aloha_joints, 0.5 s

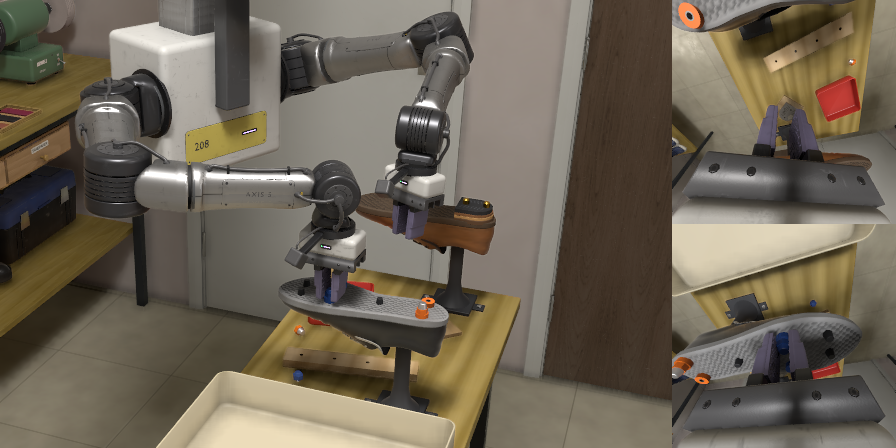R joints 94 38 -95 91 93 -88 121, 575 -197 221, 0 0 -100, -93 -37 0, 15. L joints 110 10 -112 78 116 -73 -29, 574 -10 271, 0 -9 -100, -100 0 0, 18. Torso joints 309. Base. Camera 1585 -1257 1004, -63 66 -42, 72 70 3
[1.919, 0.179, -1.957, 1.365, 2.022, -1.267, -0.507, 0.19, 1.644, 0.656, -1.661, 1.588, 1.626, -1.528, 2.117, 0.16, 0.309, 0.000, 0.000, 0.000]

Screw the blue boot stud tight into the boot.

[1.920, 0.179, -1.956, 1.365, 2.022, -1.268, -0.507, 0.19, 1.658, 0.654, -1.679, 1.584, 1.640, -1.518, 2.839, 0.32, 0.308, 0.000, 0.000, 0.000]
